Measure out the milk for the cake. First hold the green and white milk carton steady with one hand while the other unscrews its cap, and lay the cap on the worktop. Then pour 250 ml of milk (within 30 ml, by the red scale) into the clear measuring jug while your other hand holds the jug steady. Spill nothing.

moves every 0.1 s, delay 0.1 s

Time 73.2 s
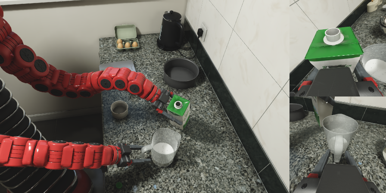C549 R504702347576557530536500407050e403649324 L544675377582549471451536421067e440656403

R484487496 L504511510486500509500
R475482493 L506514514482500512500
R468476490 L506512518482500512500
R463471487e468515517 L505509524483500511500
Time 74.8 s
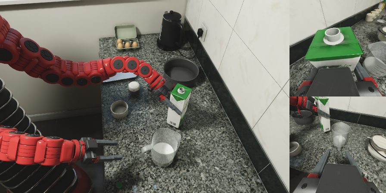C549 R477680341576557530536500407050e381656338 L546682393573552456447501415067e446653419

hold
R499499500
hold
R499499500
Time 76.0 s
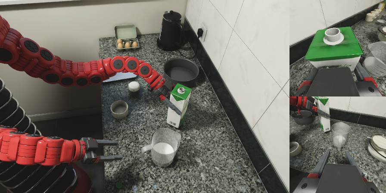C549 R477680341576557530536500407050e381656338 L546682393573552456447501415067e446653419

L499504500499500500500
L499510500
L498515500
L498516500
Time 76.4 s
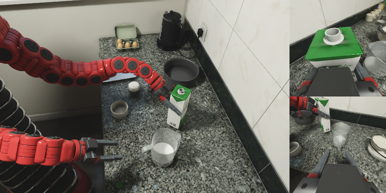C549 R477680341576557530536500407050e381656338 L546685393573552455447500415067e446654419

L498513500500500500500
L498509500
hold
L498502500500500500513
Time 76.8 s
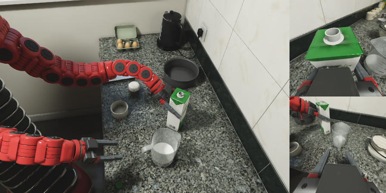C549 R477680341576557530536500407050e381656338 L546690393573552455447500415067e446655419

hold
hold
hold
hold
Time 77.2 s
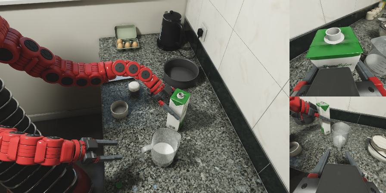C549 R477680341576557530536500407050e381656338 L546690393573552455447500415080e446655419

hold
L495494502
L490489505
L484482509
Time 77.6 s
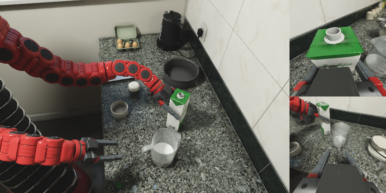C549 R477680341576557530536500407050e381656338 L545689394573552455447500415080e445655419

L480476512
L474472515
L470467517
L468464519499501500500
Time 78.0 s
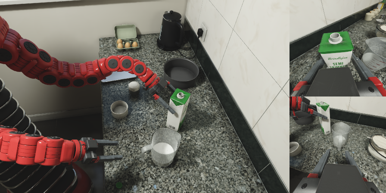C549 R477680341576557530536500407050e381656338 L538681398573552456448500415080e439656423

L467464519
L470467518
L474472515
L483480510500501500500
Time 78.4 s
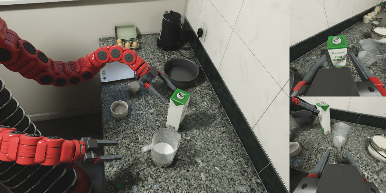C549 R477680341576557530536500407050e381656338 L528671404573552455448500415080e433655429

L490489505
hold
hold
hold
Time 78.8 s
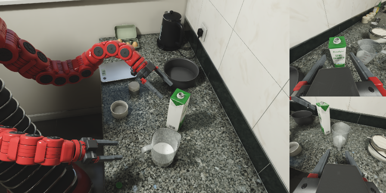C549 R477680341576557530536500407050e381656338 L526668406572552455447500415080e432654430

hold
hold
hold
hold
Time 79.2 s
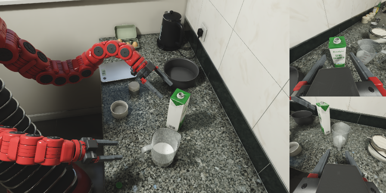C549 R477680341576557530536500407050e381656338 L526668406572552455447500415080e432654430

hold
hold
hold
hold
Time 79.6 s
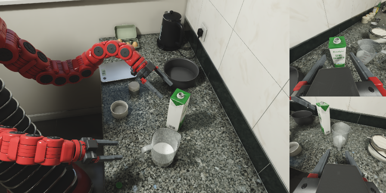C549 R477680341576557530536500407050e381656338 L526668406572552455447500415080e432654430

hold
hold
hold
hold
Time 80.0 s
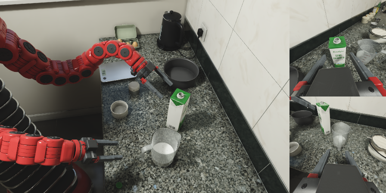C549 R477680341576557530536500407050e381656338 L526668406572552455447500415080e432654430

done
